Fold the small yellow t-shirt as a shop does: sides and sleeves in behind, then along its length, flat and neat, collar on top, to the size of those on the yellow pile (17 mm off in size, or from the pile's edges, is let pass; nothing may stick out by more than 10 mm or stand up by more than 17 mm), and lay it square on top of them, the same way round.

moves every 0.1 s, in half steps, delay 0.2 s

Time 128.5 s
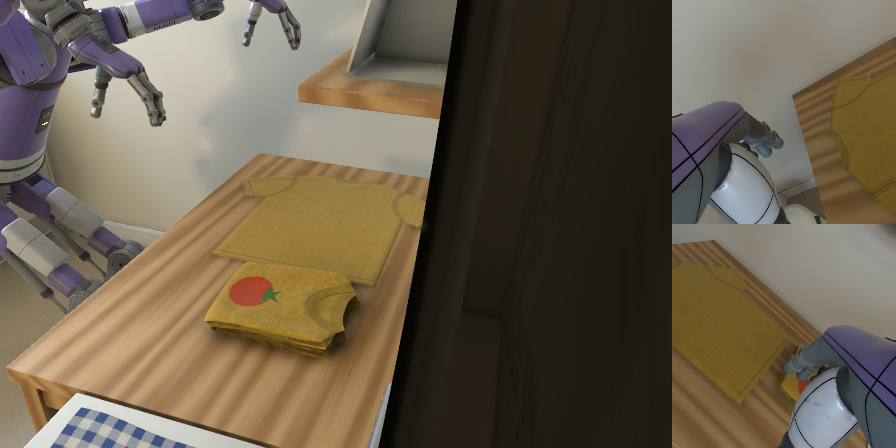C530 R413582484500600500599500487096t515488623i521606624m504606625r487607622e317535461 L465571590500600500401500513096t515512623i521394624m504394625r487393622e413557656

hold
B504498496
B515491486
B529483474
B540477465
B545474460
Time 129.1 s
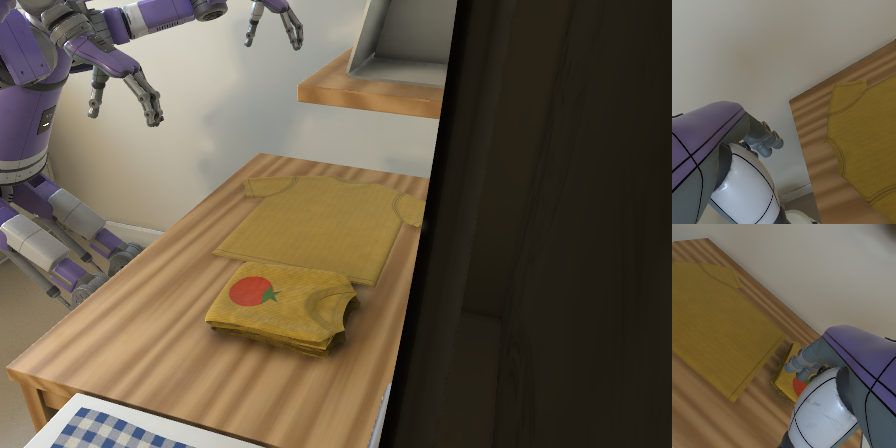C530 R414582476500600500599499483096t515488623i521606624m504606625r487607622e318535457 L470571581500600500401500517096t515512623i521394624m504394625r487393622e421557648

B543475462
B536479468
B523487479
hold
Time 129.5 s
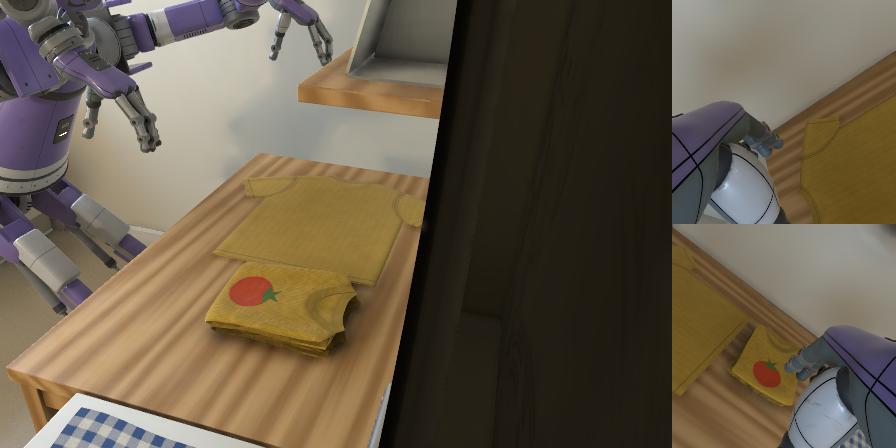C530 R419583452500600500596500472096t515488623i521606624m504606625r487607622e321535444 L487572549500600500404500528096t515512623i521394624m504394625r487393622e445557622

hold
hold
hold
hold
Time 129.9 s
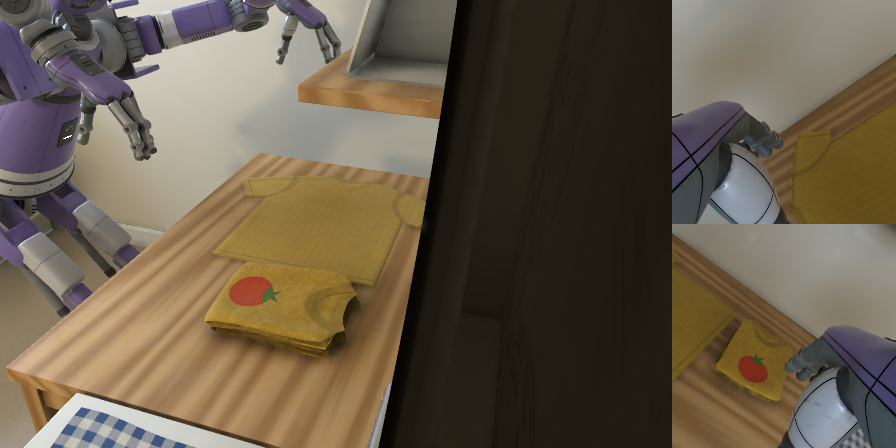C530 R418582450500600500596500471096t515488623i521606624m504606625r487607622e321535442 L487571547500600500404500529096t515512623i521394624m504394625r487393622e447557619

hold
hold
hold
hold
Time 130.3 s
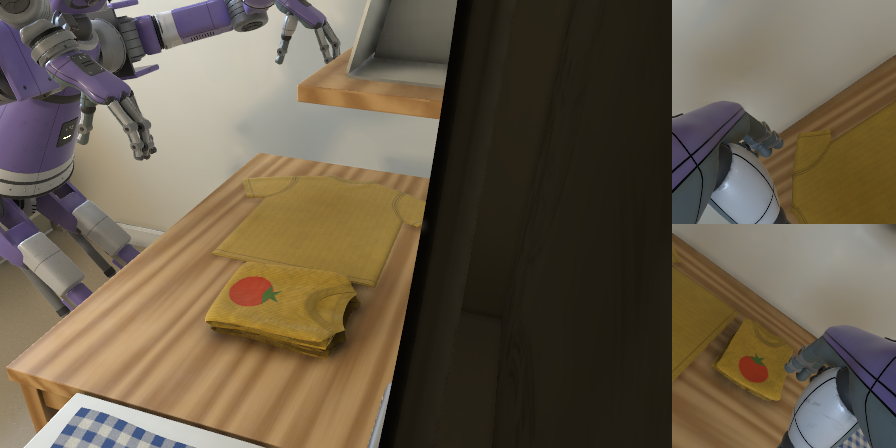C530 R419582450500600500596500471096t515488623i521606624m504606625r487607622e321535442 L488571546500600500404500529096t515512623i521394624m504394625r487393622e447557619

Lm500501500r500501500
R504504505t500506501i500494501m500494500r500494500 L496504501t500494501i500506501m500506500r500506500
R509508510t500511501i500489501m500488500r500488500 L490512503500498500500t500489501i500511501m500512500r500512500
R518514517t500511501i500488501m500488500r500488500 L485522507500496500500t500489501i500512501m500512500r500512500
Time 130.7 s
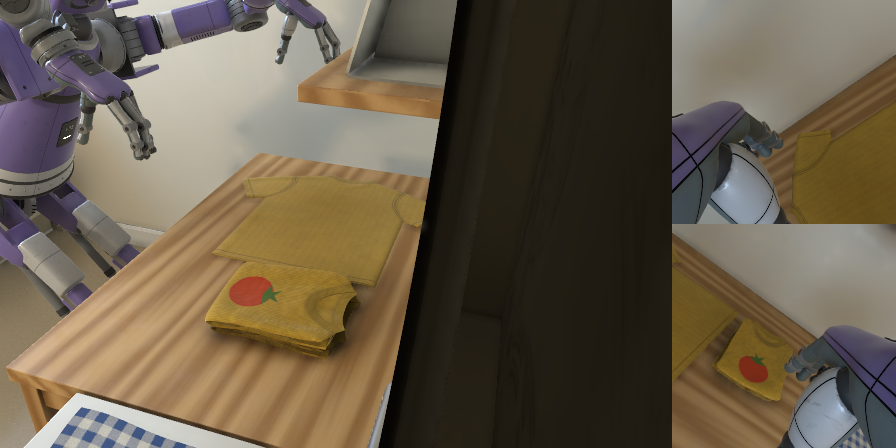C530 R419583450500600500596500471096t515489623i521604625m504605625r487606622e322535442 L487572546500600500404500529096t515511623i521396625m504395625r488395622e447557619

R527520525t500512500i500488500m500488500r500488500 L478530509500494500500t500487500i500512500m500512500r500512500
R534528533t500512500i500489500m500488500r500488500 L470538512500494500500t500488500i500511500m500512500r500512500
R539534536t500512500i500489500m500488500r500488500 L466546513500492500500t500488500i500511500m500512500r500512500
R544540540t500513500i500489500m500488500r500488500 L463554514501490502500t500487500i500511500m500512500r500512500
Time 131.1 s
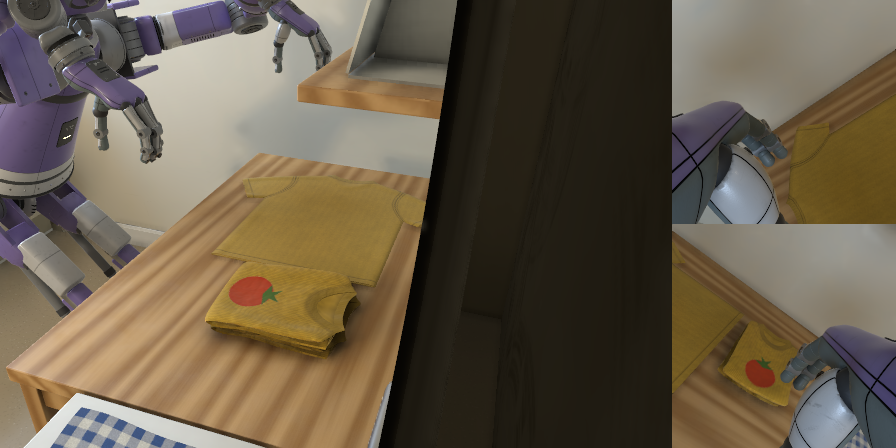C530 R424587455500600500596500471070t515504624i521588626m504589625r488589622e328530443 L483578548500600500403501525069t515495624i521412626m504411625r488411622e447560623

R548544544t500511500i500488500m500488500r500488500 L461560515501490502500t500489500i500512500m500512500r500512500
R546548544t500505500i500498500m500497500r500495500 L461564515500490500500t500499500i500503500m500501500r500505500
R546552544t500508499i500495499m500497499r500495500e581486510 L459568515500488500500t500492499i500505499m500503499r500505500e494524521
R546556544t500499500i500497500m500498500e582512495 L459568515501488502500t500501500i500503500m500502500e495522518
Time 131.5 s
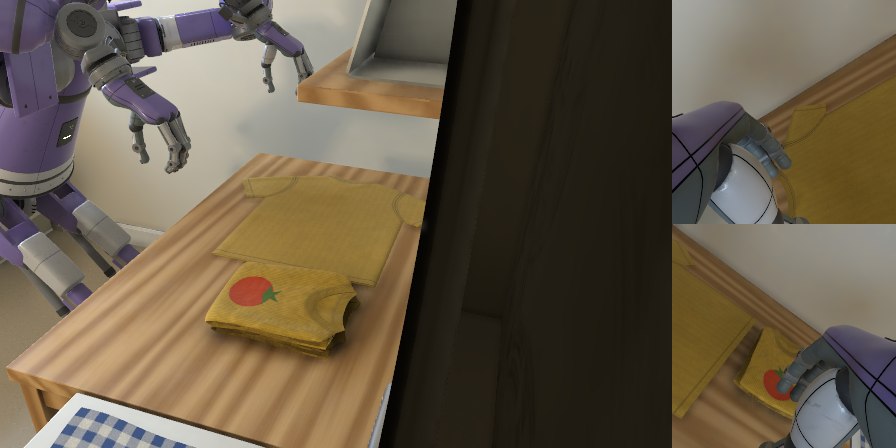C530 R434597464499600500596500471044t515517624i521576626m504576625r488576622e344523446 L474591551500600500402501518044t515483624i521424626m504424625r488425622e446566628

R544556540t500503500m500495500r500497500e579532485 L463570514501488502500t500496500m500505500e495526512
R541558537t501509499i500495500m500497500e578542481 L464572514500486500500t500498500i500501500m500501500
R536558535t502524494i500488497m500494498e570548482 L468570512500486500500t501482497i500509498m500504499
R531560530t500501500i500499500m500499500e563548486 L471568509501488502500t500499500i500501500m500501500
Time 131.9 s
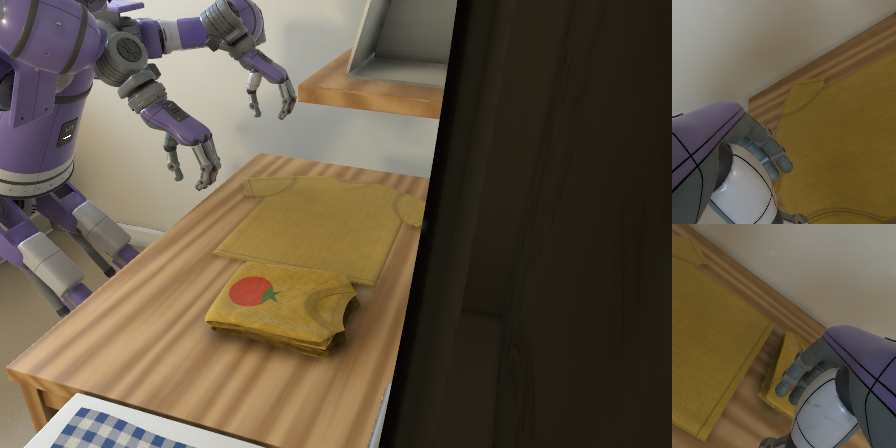C530 R444609474499600500596501471037t515521624i521572626m504573625r488573622e362528445 L466606554501600500400501508039t515481624i521427625m504426625r488427622e445572631

R527560525t499493502i500503501e558548492 L475568508501488502500t500495499i500504500m500503500
R524556522t499487503m500502501e550548492 L479564507500488500500t499507501i500496501m500500501
R519556519i500503500e544550492 L483562505500488500500
R513552515t500498500e535550491 L487556504500488500500
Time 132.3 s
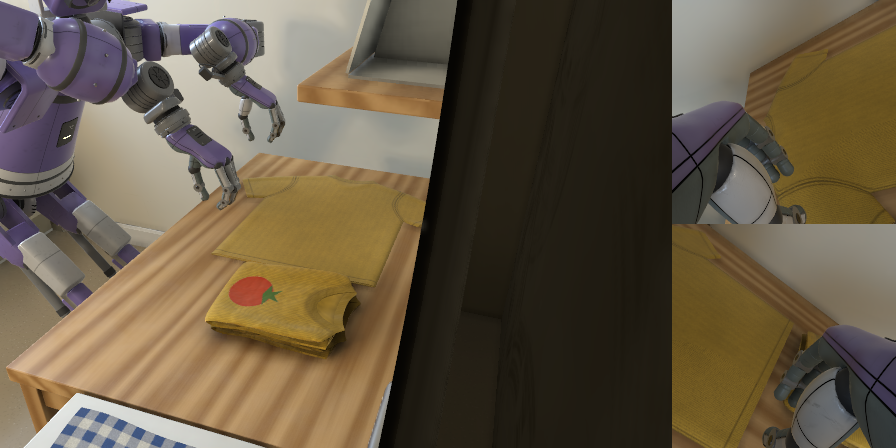C530 R450622480500600500596500471034t515523624i521571626m504572625r488573622e376539443 L460621556500600500400500499029t515474623i521431625m504429625r488427622e445579631

R511550509e530542495 L490554503500488500500
R508546506e525532500 L492548502500490500500
R504540505e518532498 L497542503500492500500
R501532504e510536493 L499534503500494500500
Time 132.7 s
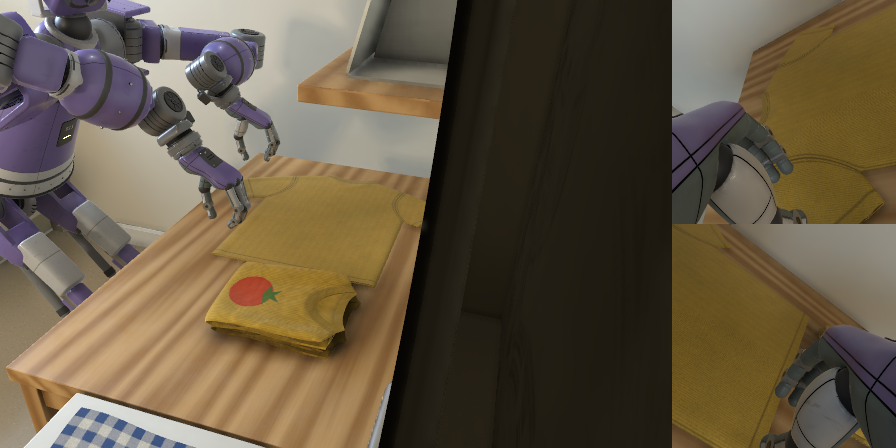C530 R453633482500600500596500471036t515521624i521572625m504572625r488573622e383547442 L458633557500600500401500490035t515478624i521428625m504428626r488427622e445585629

R503526501e506532492 L498528501500494500500
R500518500 L497518499
R500512500 L500510500500498500500
hold
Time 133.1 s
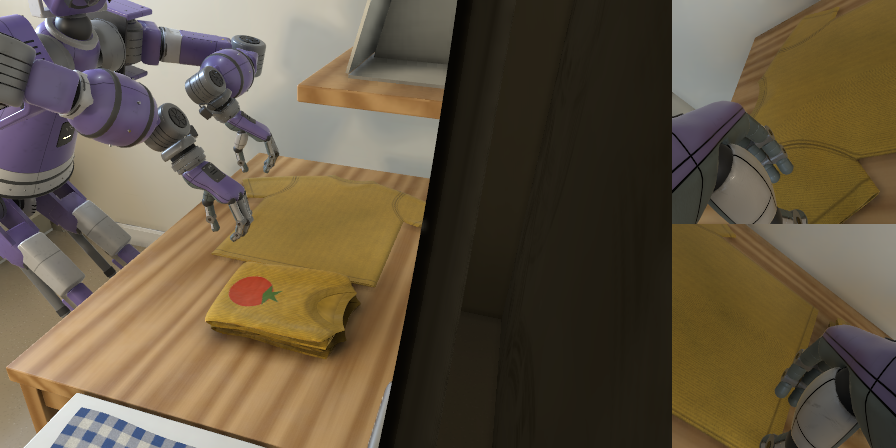C530 R453639483500600500596500471036t515521624i521572625m504572625r488573622e384554441 L457639557500600500401500486035t515478624i521428625m504428626r488427622e445589628

L500502500
hold
hold
R500504500 L500502500
R500508500 L498506501500498500500
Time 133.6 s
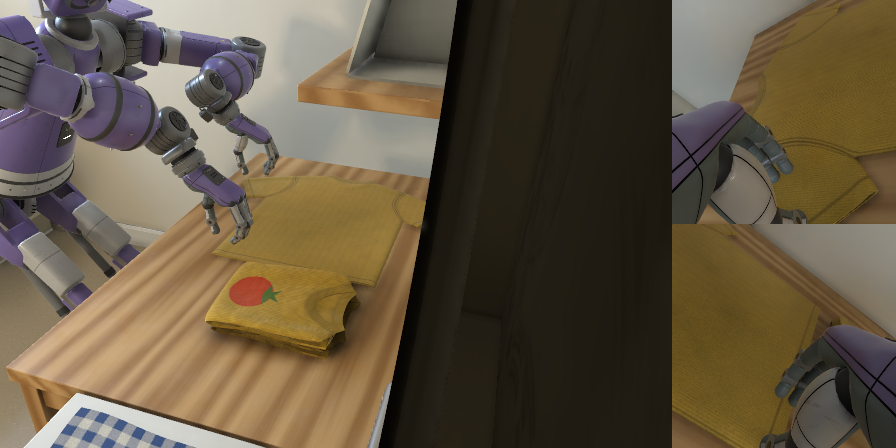C530 R453639482500600500596500471036t515521624i521572625m504572625r488573622e385554441 L458640557500600500401500485035t515478624i521428625m504428626r488427622e444589628

R500512500 L498512501
R498516501499500498500 L497518503499496498500
R498520501 L497520503
R500520500499500498500 L497520503502496499500
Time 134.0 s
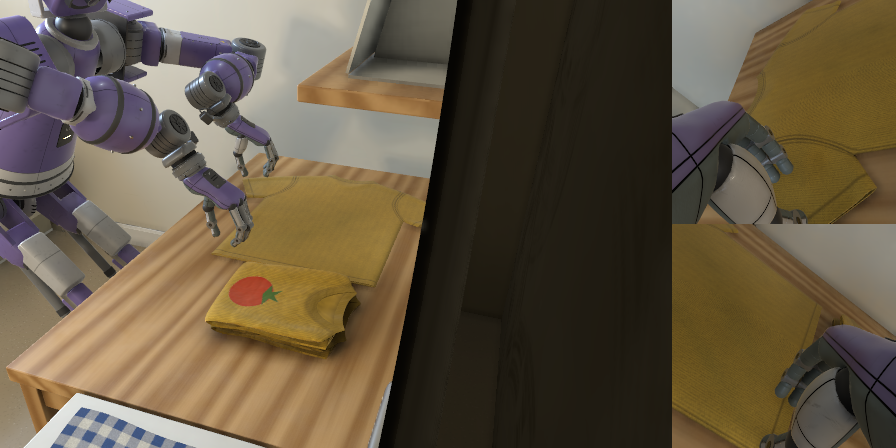C530 R453642483501600500596499471036t515521624i521572625m504572625r488573622e385556441 L457642557501600500401501483035t515478624i521428625m504428626r488427622e444591628

R500520500 L497520503502496499500
R500516500499502498500 L496518501499496498500
R500512500 L496512501
R500508500499500498500 L498508501
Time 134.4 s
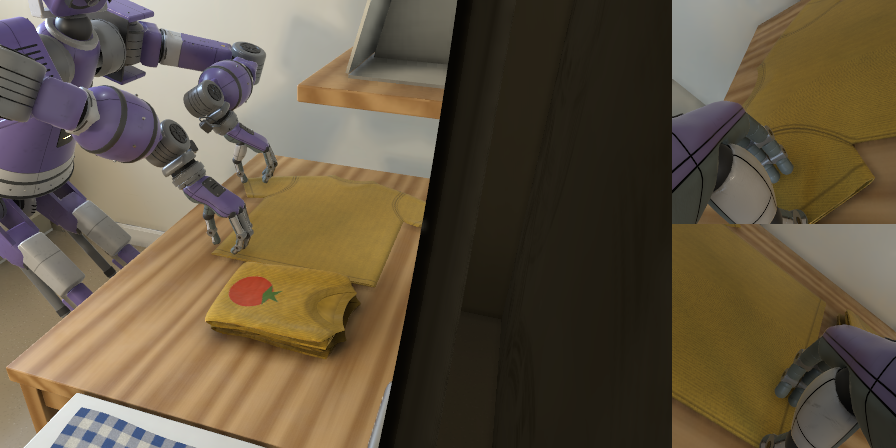C530 R453646483502600499595498470036t515521624i521572625m504572625r488573622e387558441 L456646558502600500402502481035t515478624i521428625m504428626r488427622e444594627

hold
L500502500
R500502500
Lt500501501
R500500500
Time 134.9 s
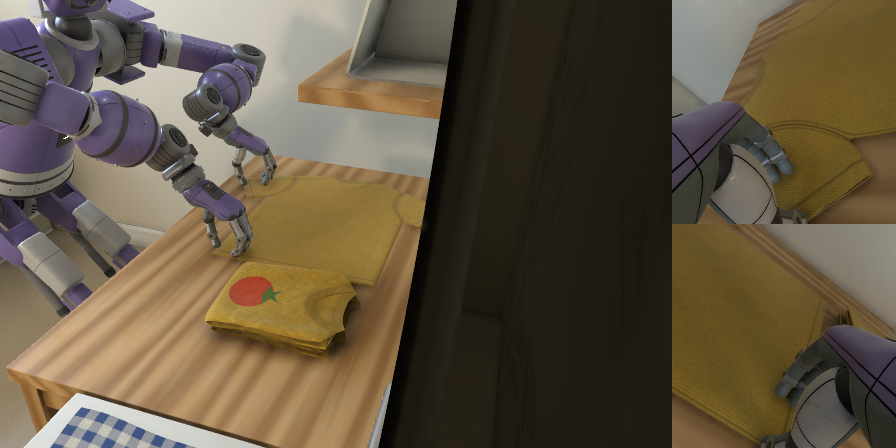C530 R453647483503600499595497470036t515521624i521572625m504572625r488573622e387559441 L456647558502600500402502480035t515478624i521428625m504428626r488427622e444594627

Lm500499500
R500502500 L500502500
L500504500t501502500m500499499
R500504500 L500506500
hold
R500506500 L500506500
Lm500500501
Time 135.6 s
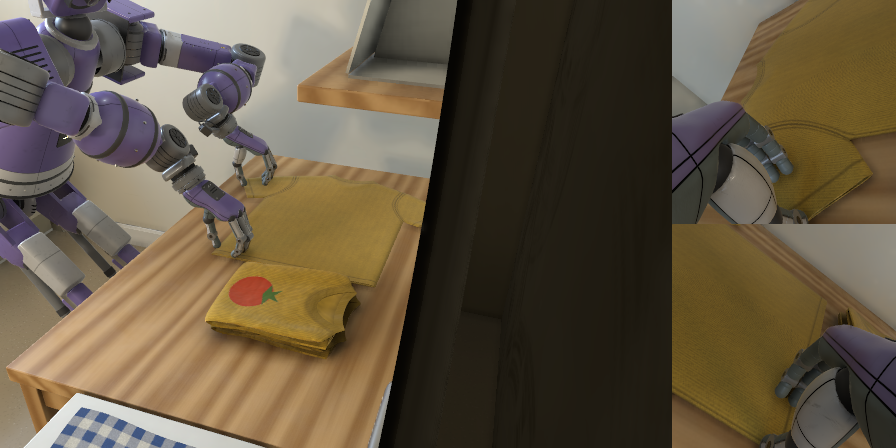C530 R453648483503600499595497470036t515521624i521572625m504572625r488573622e387560441 L456647558502600500402502480035t515478624i521428625m504428625r488427622e444594627

Li500499500
hold
Rt500502500i500499500m500499500r500497500 Lt500499500i500502500m500502500r500502500
R502504499t500505500i500496500m500496500r500495500 L503504501t500496500i500505500m500505500r500505500
R504504499r500495500 L504504501t500495500r500505500
R505504496t500505500i500496500m500496500r500495500 L507504502i500505500m500505500r500505500
R506504498t500505500i500496500m500496500r500495500 L507504502t500495500i500505500m500505500r500505500
R506504498t500505500i500496500m500496500r500495500 L507504502t500496500i500505500m500505500r500505500
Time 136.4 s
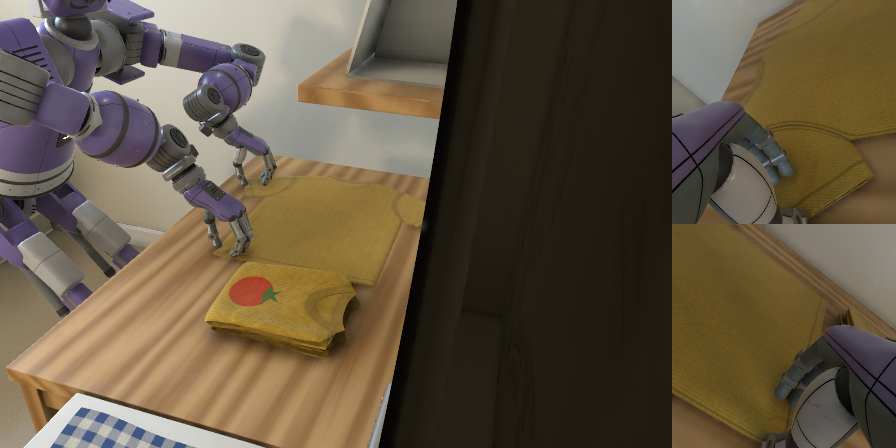C530 R453647483503600499595497470030t515524624i521569625m504569625r488568622e387559441 L457647558502600500402502480028t515475624i521432625m504432625r488431622e443594628

R506504498t500505500i500496500m500496500r500495500 L507504502t500496500i500505500m500505500r500505500
R506504498t500506499i500496500m500496500r500495500 L506504500t500495500i500505500m500505500r500505500
R506504498i500496500m500496500r500495500 L506504500i500505500m500505500r500505500
R506504498t500505500i500496500m500496500r500495500 L507504502t501495500i500505500m500505500r500505500
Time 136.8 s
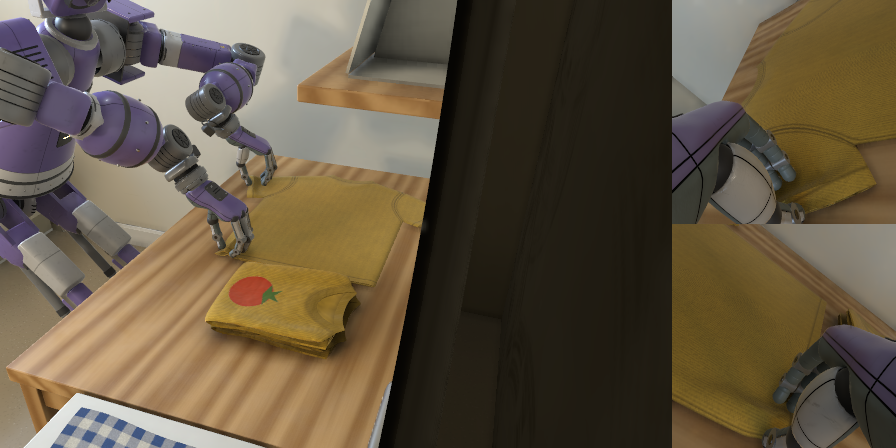C530 R455647482503600499595497470022t515528625i521564625m504564625r488562622e388559441 L458647558502600500402502480019t515471624i521438625m504437625r488437622e443594628

R506502498i500496500m500496500r500494500 L505504503t501495500i500505500m500505500r500505500
R506502498t500503500i500496500m500496500r500494500 L505504503t500495500i500505500m500505500r500505500
R506504498t500505500i500496500m500496500r500494500 L506504500t500495500i500506500m500505500r500505500
Rt500506500i500496501m500496501r500494500 L504504501t500494500i500506500m500505500r500505500
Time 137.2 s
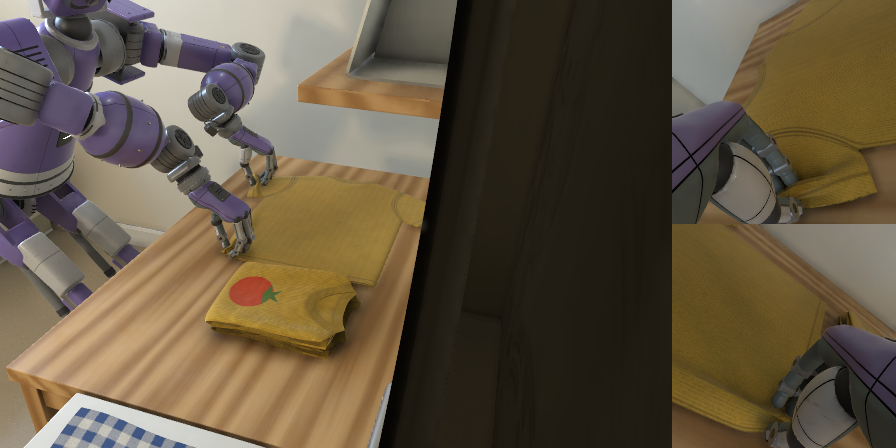C530 R456647482503600499595497470012t515532625i521559625m504559625r488556622e388559442 L459647559502600500402502480008t515466625i521443626m504443625r488443622e443594629

Ri500496501m500496501r500494500 Lt500493499i500506499m500505500r500505500
Rt500506500i500495500m500495500 Lt500492499i500506498m500506499r500506500
Rt500506500i500493499m500494500 Lt500497499m500506499
Rt500507499i500493498m500494499 Lt501489497i499505498m500503498
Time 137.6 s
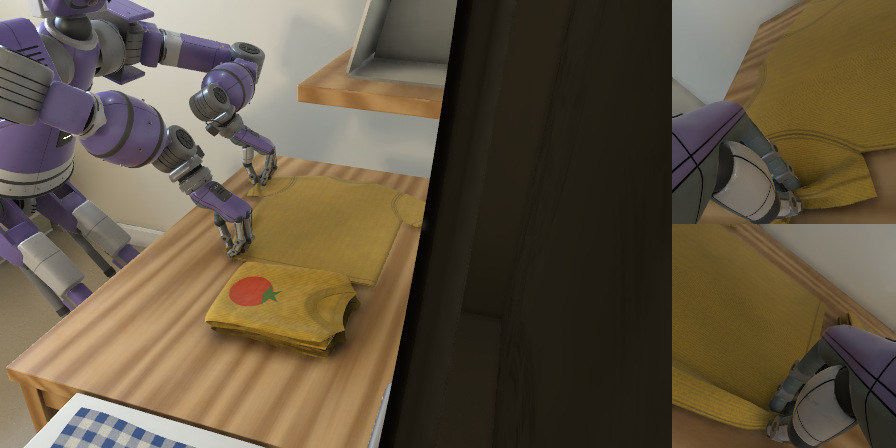C530 R457647481503600499595497470003t515537625i521555626m504555626r487549622e388559442 L460647559502600500402502480001t515464625i521449626m504447626r488449622e443594629

Rt500508499i500493498m500494499 Lt502475490i498514494m501506496
Rt501511497m500497499 Lt504462482i497521490m501509494
Rt502526490i498486494m501493496 Lt505459478i498524488m501511494
Rt504539481i497478490m501489494
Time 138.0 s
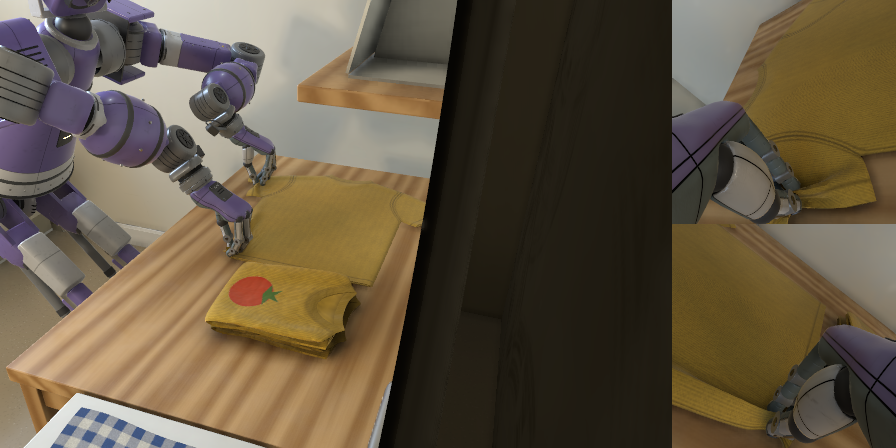C530 R457647482503600499595497470000t515538626i522552626m504551626r488547622e388559442 L460647559502600500402502480000t515462625i521449626m504450625r488453622e443594629

Rt505542477i497475488m501488493
Lt505460478
Rm501488493
hold
hold
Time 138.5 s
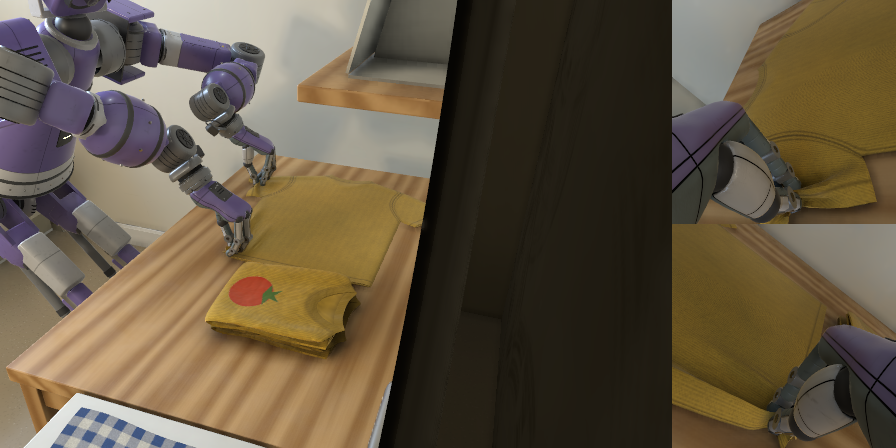C530 R456647482503600499595497470000t515540625i522551626m505551626r488547622e388559442 L460647559502600500402502480000t515462625i521449626m505450625r488453622e443594629

hold
R500502500501500502500e497504497 L502498499
R502500499e496510495 L502490499501500502500e504488499
R502498499501500502500e493512492 L502482499
R499496498501500504500e497508497 L504476499501502502500
R499494498 L504478499499502504500
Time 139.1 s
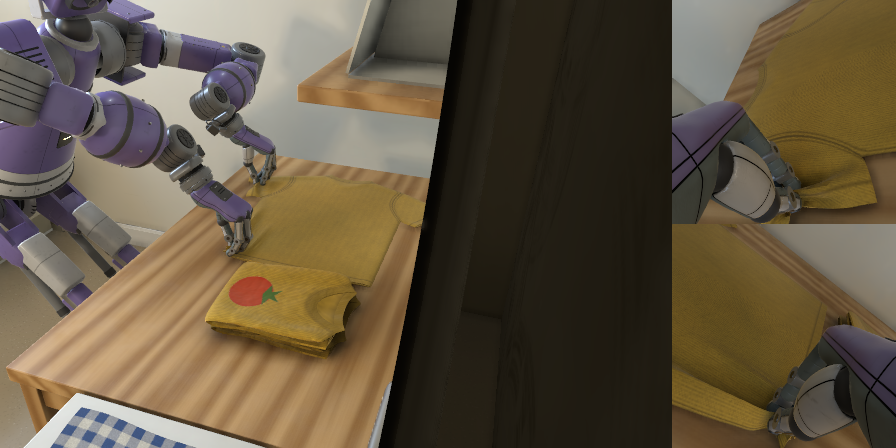C530 R457647482502600499596498470000t515540625i522551626m505551626r488547622e388561441 L460646559501600500402501480000t515462625i521449626m505450625r488453622e444591629

R502492499501500502500 L508474498499504504500
R504490501501500504500 L511470496499506503500
R504490501501500504500 L513470496499506503500
R504490499501500504500 L515470495499506504500
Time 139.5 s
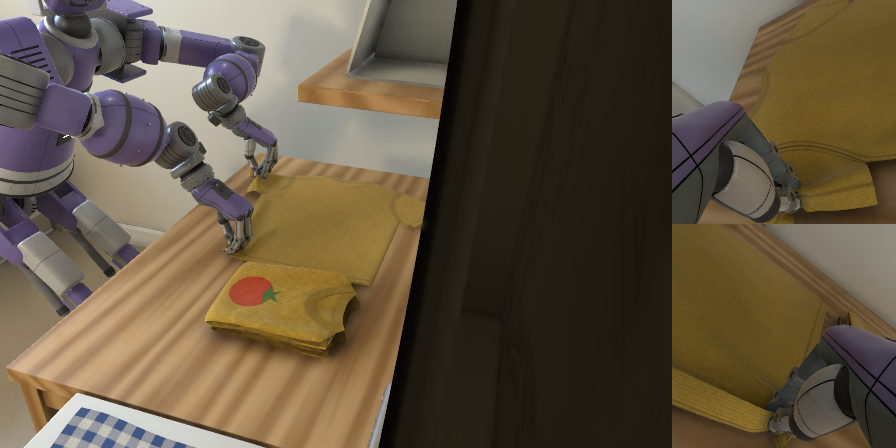C530 R457646481499600500596501470000t515540625i522551626m505551626r488547622e387560441 L461640558499600500401499483000t515462625i521449626m505450625r488453622e444588630

R505490496501500504500 L517470495499510504500
R505490496501500504500 L521470493499512504500
R506490498501500504500 L525470494499514504500
R508492498502500506500 L529472491499516504500
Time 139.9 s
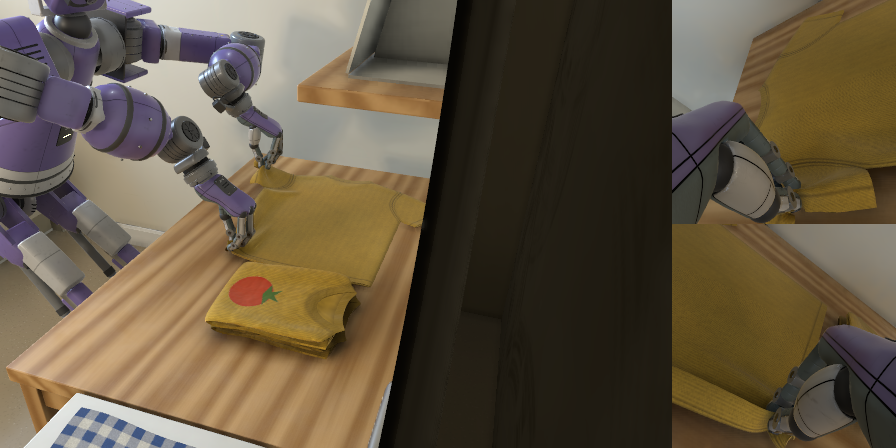C530 R458643481496600501595504470000t515540625i522551626m505551626r488547622e388558442 L465634557496600499401496489000t515462625i521449626m505450625r488453622e444584631

R508492498 L532474490499516504500
R510492497501500504500 L536474488499518504500
R510492497502500506500 L538478488500520506500
R511492496502500506500e503498503 L542482487502524506500
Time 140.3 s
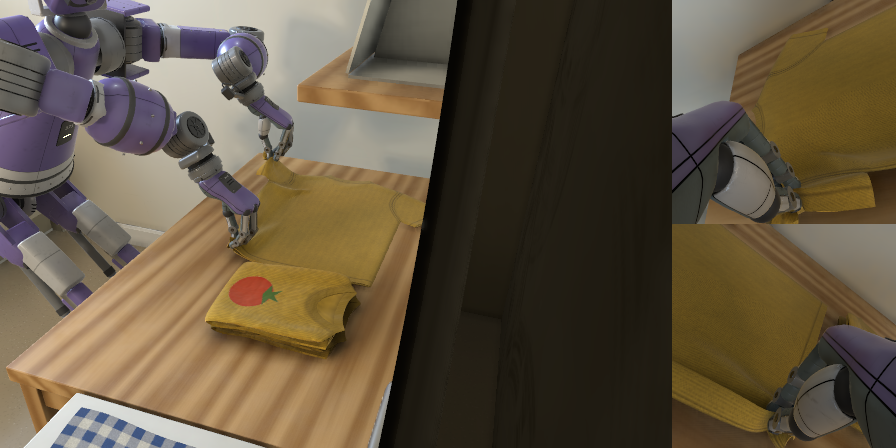C530 R459641481493600502595507470000t515540625i522551626m505551626r488547622e388556443 L471628555492600500400492501000t515462625i521448626m505450625r488453622e444581631

R511494496502500506500e502508499 L543484484501524504500e507488489
R511496496502500506500e504512499 L545490483499524504500e506488492
R511498496501500504500e504508501 L547492483499526504500
R510500497502500506500e508504504 L548498485501526504500
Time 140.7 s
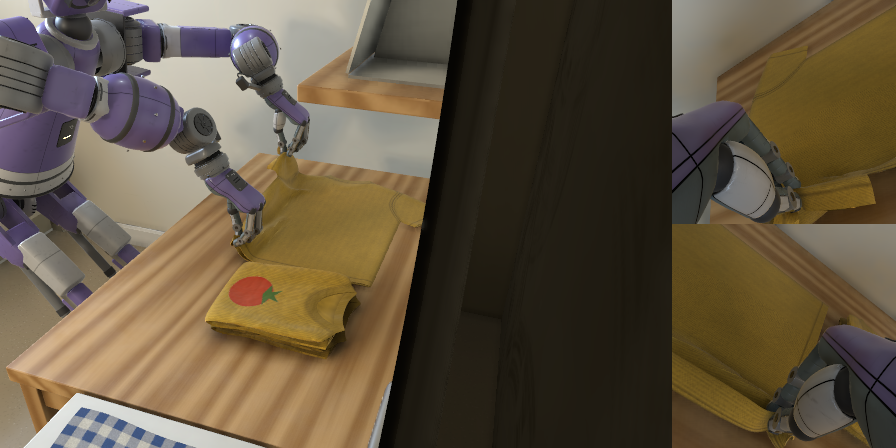C530 R461640480489599504595512471000t515540625i522551626m505551626r488547622e389557443 L480624552488599502402488518000t515462625i521448626m505450625r488453622e445579629

R511500496502500506500e505502503 L548502485501526504500
R511502496502500506500 L545506483501524504500
R511504496501500504500 L541510485501524504500
R511502496501500504500 L542514487501522504500
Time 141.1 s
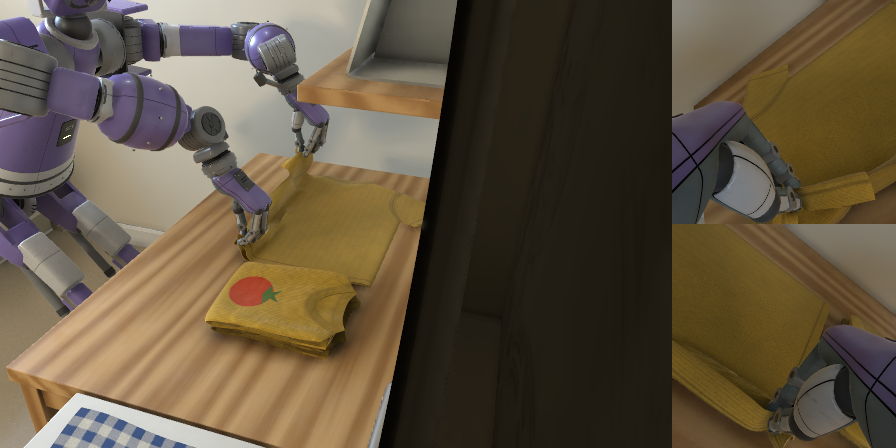C530 R463640479485599505594516471000t515540625i522551626m505551626r488547622e391558444 L490624549485599506408484537000t515462625i521448626m505450625r488453622e447578625

R510504497502500506500e507512502 L540518487503520503500
R510504497e504516499 L536522486503520503500
R507506496501500504500e506520500 L532524488503518503500
R505506496502500506500 L529526491503516503500
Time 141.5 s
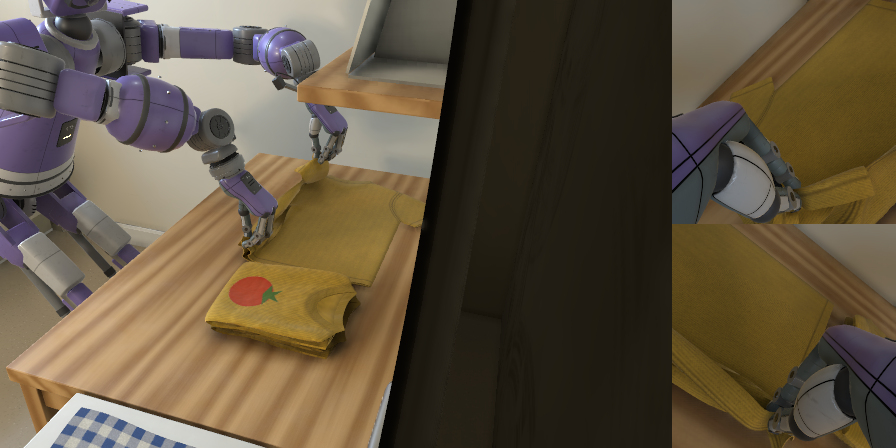C530 R466641479481598506594520471000t515540625i522551626m505551626r488547622e393560445 L499627546483598510416480551000t515462625i521448626m505450625r488453622e449580618

R506508498502500506500 L527526491503514503500
R506508498501500504500 L522528491501512504500
R506508498501500504500 L518528492503510503500
R504508499501500504500 L515528495503508501500
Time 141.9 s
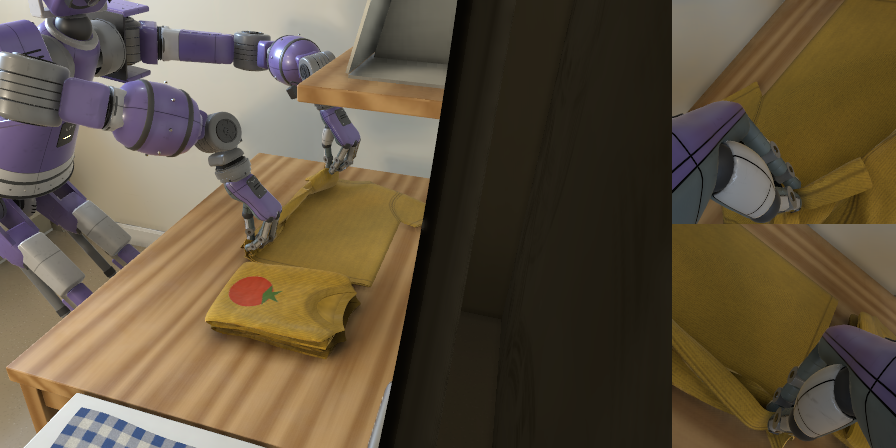C530 R467642478477597507593524471000t515541625i522551626m505551626r488547622e394562446 L505632544481597515424476560000t515462625i521448626m505450625r488453622e451582610

R504508499501500504500 L513528496503508501500
R502506499 L511526496503506501500
R502506499501500502500 L507524496503504501500
R501506497501500504500 L504524499503502501500
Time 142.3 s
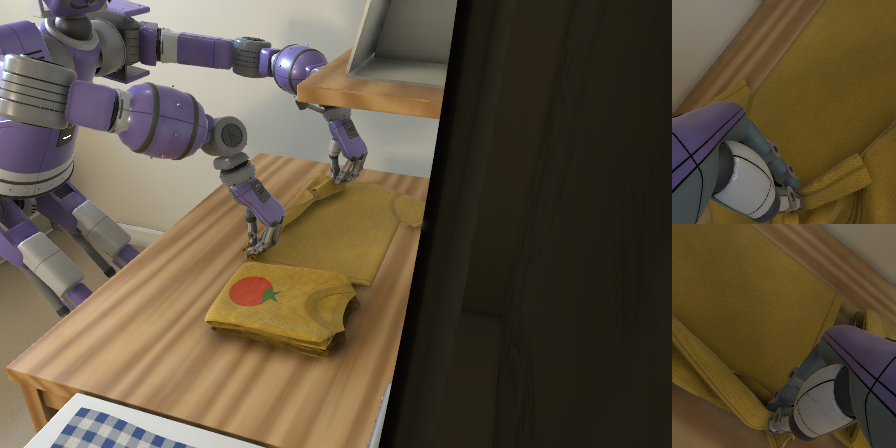C530 R468644478475596508592527472000t515541625i522551626m505551626r488547622e396563446 L508639543480596518428473564000t515462625i521448626m505450625r488453622e451585605

R502506499 L504522499503502501500
R502504499501500502500 L504518499501502502500
R500504500501500502500 L502514499501500502500
R500504500 L500508500
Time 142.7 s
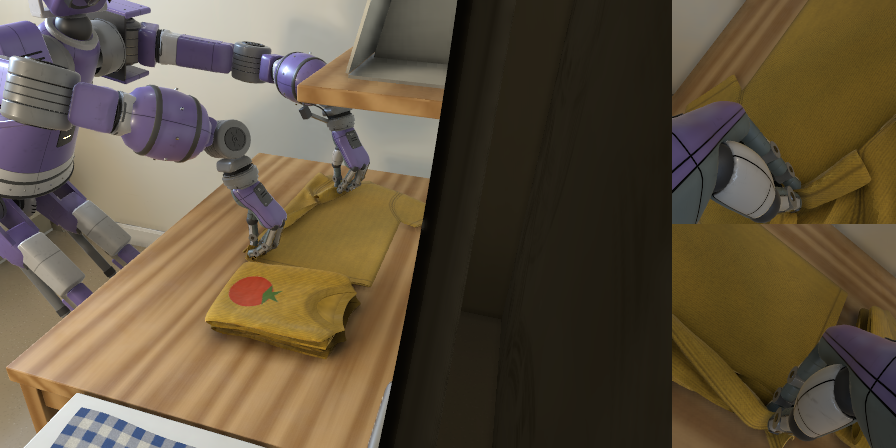C530 R468645478473596509592529472000t515541625i522551626m505551626r488547622e396564447 L509644543479596520430471565000t515462625i521448626m505450625r488453622e451587602

hold
hold
hold
R502500499499500496500t505535481i497479490m499491494r500502500 L500500500497500499500t504465482i498521490m499508495r500498500
R502500499498500494500t502515492i499496497m499503498r500508500 L502500499494500496500t502485493i499505497m499496499r500492500
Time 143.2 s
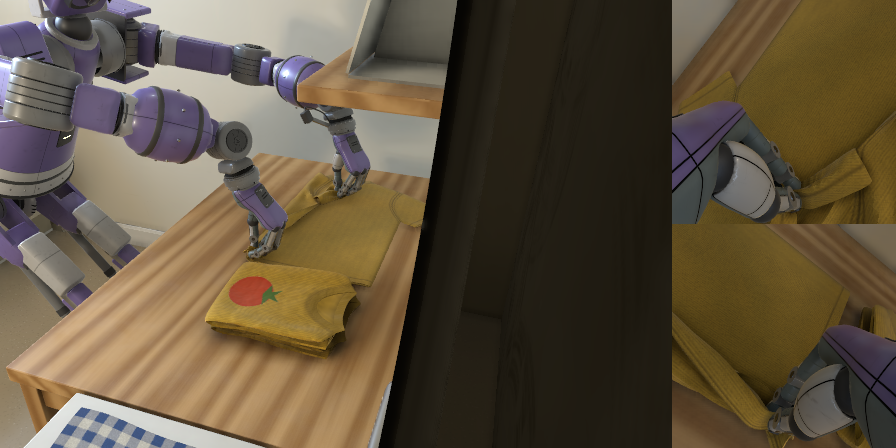C530 R468645478472596509591529472000t515541625i522551626m505551626r488547622e397564447 L509645542479596520430471565000t515462625i521448626m505450625r488453622e451587601

R504498499498500492500t500488499i499515500m499515500r499522500 L502498499494500494500t500510499i500485500m499481501r499477500
R504498499497500490500t500478500i499521499m500520501r499524500 L502498499494500494500t500519500i500480500m501477501r499476500
R504500499497500490500t501475500i499521498m500520500r500518500 L502498499494500494500t500523500i500480499m501480500r500482500
R504498499498500492500t500485500i500512499m500511500r501509499 L499498498494500494500t500514500m500491499r501492500
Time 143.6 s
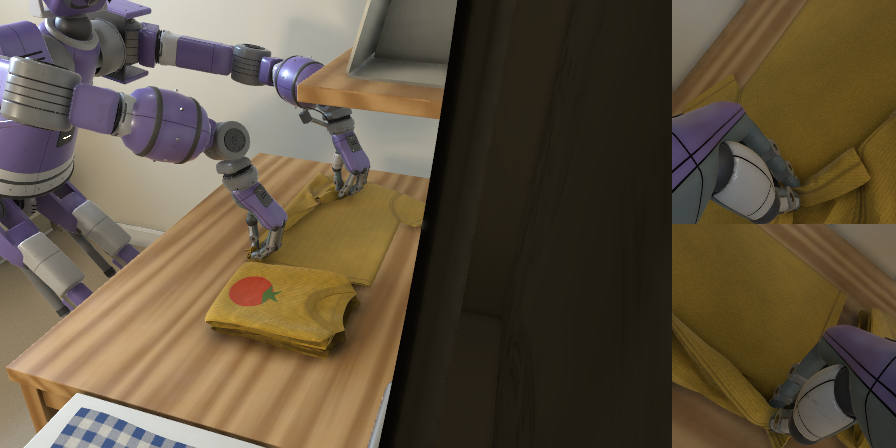C530 R469645477477597507593524472005t515539623i521558626m504559625r487560622e396564446 L510645542482597516429476566006t515462623i521442626m504439625r487439622e451588605

R504498499498500492500t500496500i500504500m500504500 L501498497494500494500t500504500i500496500m500498500
R504498499498500492500i500500501 L502500499494500494500
R504500499497500490500 L502500499494500494500i500501500
R504500499497500490500i500499500 L500500500494500494500e500496515
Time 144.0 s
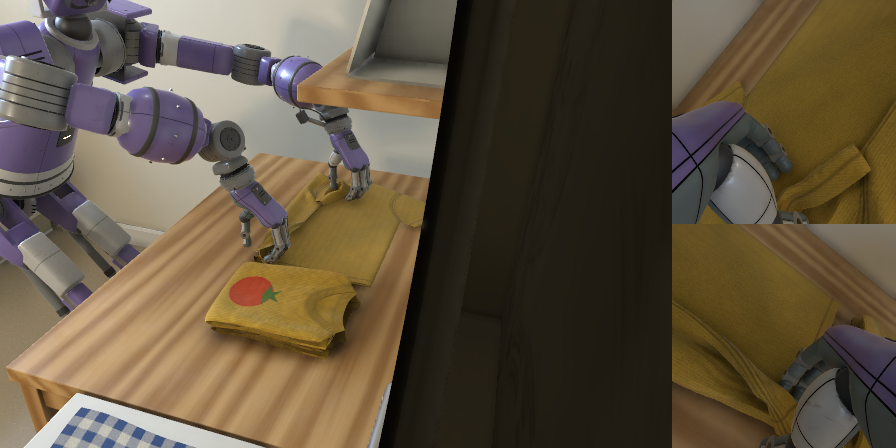C530 R470645477483598505594518471040t515519624i521574625m504574625r488574621e395563446 L510644542487598512428482567040t515481624i521426625m504426625r488427622e450589608

R504500499498500492500 L500498500494500494500
R504498499498500492500 L502496499494500494500
R504492499498500492500 L502494499496500495500
R504486499498500494500 L501486497497500497500
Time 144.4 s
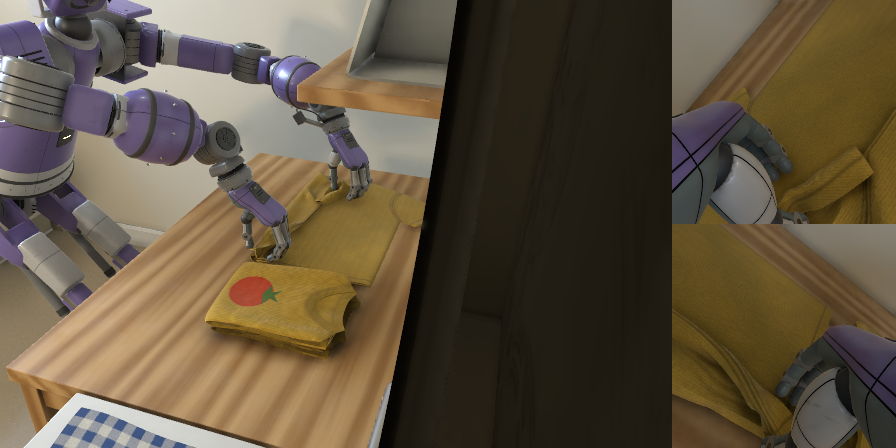C530 R471645477489599503595511471039t515520624i521573625m504574625r488574621e394564445 L511644541492599507427489568038t515480624i521427625m504426625r488427622e449589612

R504482499499500496500 L503482497497500497500
R504482499499500496500 L504482499497500497500
R504482499498500494500 L502482499496500495500
R504480499498500494500 L501480497496500495500
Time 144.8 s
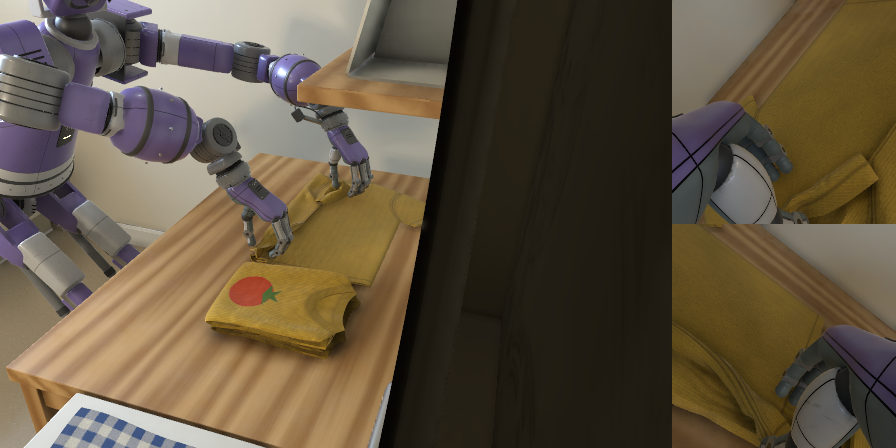C530 R472642476493600502595507471039t515520624i521573625m504574625r488574621e393562445 L511641541495600505427493568038t515480624i521427625m504426625r488427622e449588613

R504480499498500494500 L503482497497500497500
R504482499499500496500 L503482497495500497500
R502484499499500496500 L504482499495500497500
R502484499499500496500 L502484499497500497500
